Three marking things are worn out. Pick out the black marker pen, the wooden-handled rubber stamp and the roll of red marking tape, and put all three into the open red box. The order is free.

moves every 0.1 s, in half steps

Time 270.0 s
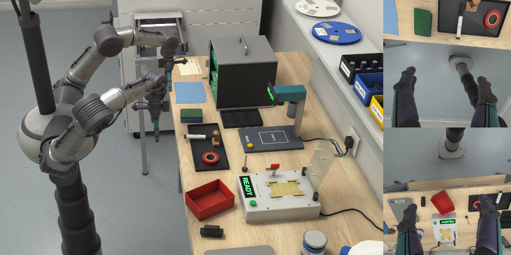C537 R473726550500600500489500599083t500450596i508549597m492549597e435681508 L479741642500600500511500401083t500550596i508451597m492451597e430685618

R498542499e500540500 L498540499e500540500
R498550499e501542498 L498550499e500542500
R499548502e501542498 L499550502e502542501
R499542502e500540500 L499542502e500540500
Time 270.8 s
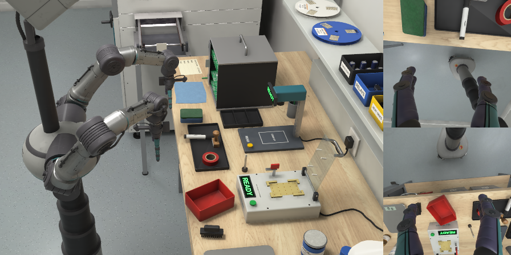C537 R473746550500600500488500599083t500450596i508549597m492549597e436699508 L479760642500600500512500401083t500550596i508451597m492451597e430703618

R498540499e500540500 L498538499e500540500
R498538499e500540500 L498538499e500540500
R500532500e499540502 L500532500e498540499
R500520500e497532503 L500520500e497532500
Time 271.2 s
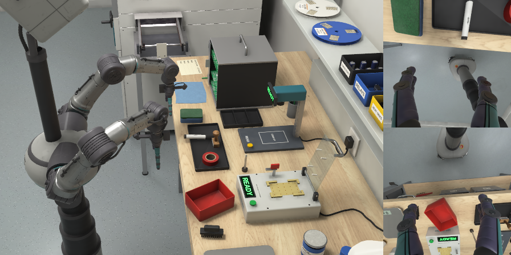C537 R473754550500600500489500599083t500450596i508549597m492549597e435708508 L479768642500600500511500401083t500550596i508451597m492451597e430712618

hold
hold
hold
hold
hold
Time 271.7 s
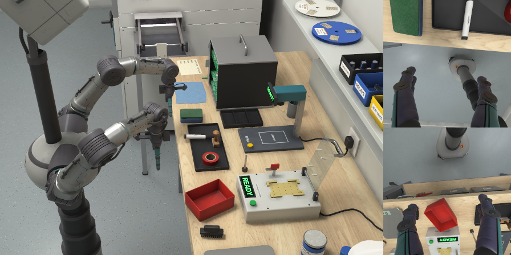C537 R473754550500600500488500599083t500450596i508549597m492549597e435710508 L479768641500600500512500401083t500550596i508451597m492451597e430714618

R508504512499514504500t500503500i500497500m500497500
R519510524500530510500t500504502i500497501m500497501
R532516534501546514500t500518504i500486503m500486503
R540518543502558517500t500502500i500499500m500499500
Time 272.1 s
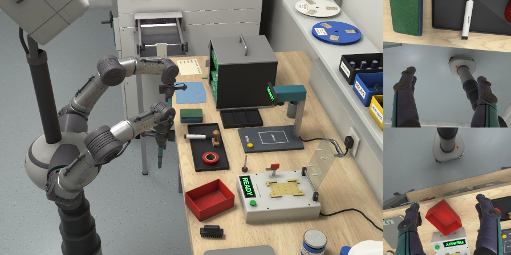C537 R476756554494600501509500600077t500456598i508544598m492544598e439712515 L479768642500600500512500401083t500550596i508451597m492451597e430714618

R545520549505568519500t500508501i500494501m500494501
R550522553509574520500t500492497i500505498m500505498
R551524554512574520500t500501500i500499500m500499500
R550524553515574517500t500494497i500504498m500504498
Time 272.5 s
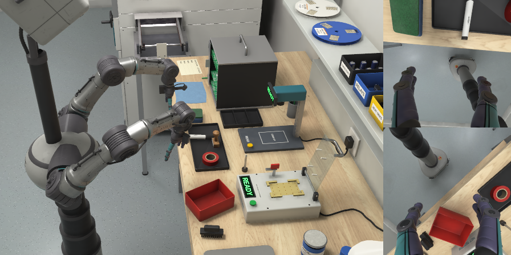C537 R487761566481597513559500580074t500457598i508543598m492543598e449723529 L479768641500600500512500401083t500550596i508451597m492451597e430714618

R550524553517574514500t500497498
R550522553518574512500
R550522553521574509500
R547522553521576506500t500499500
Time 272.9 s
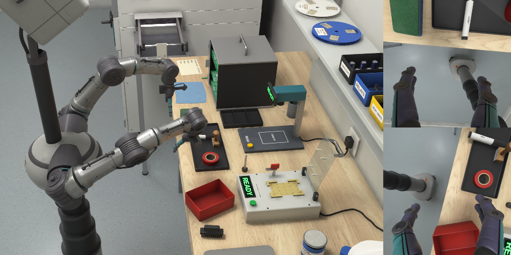C537 R497766578486592537593500536079t500455596i508545597m492545597e455737538 L479768642500600500512500401083t500550596i508451597m492451597e430714618

R547522553522576505500
R548522555523574500500
R548524555524574496500
R547524553522574495500
